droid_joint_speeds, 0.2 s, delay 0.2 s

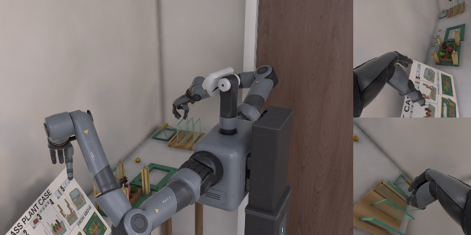R joints 41 122 -56 117 90 -33 14, 514 -521 147, 4 -20 -98, 99 11 2, 16, tips 17 31 124, 25 63 125, 6 63 125, -13 40 67. L joints 16 81 32 109 108 -100 -9, 450 399 333, 1 -1 -100, -76 64 -1, 96, tips 17 13 122, 29 -106 123, 6 -107 125, -18 -107 121. Torso joints 571. Camera -452 1290 1015, 44 -81 -39, -88 -47 -3

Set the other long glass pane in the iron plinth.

[-0.04, 0.00, -0.04, 0.02, -0.07, 0.08, 0.05, 0.83, 0.000, 0.000, 0.000, 0.000, 0.000, 0.000, 0.000, 0.000, 0.000, 0.000, 0.000, 0.000, 0.00, 0.00, 0.00, 0.00, 0.00, 0.00, 0.00, 0.00, 0.000, 0.000, 0.000, 0.000, 0.000, 0.000, 0.000, 0.000, 0.000, 0.000, 0.000, 0.000, 0.000]
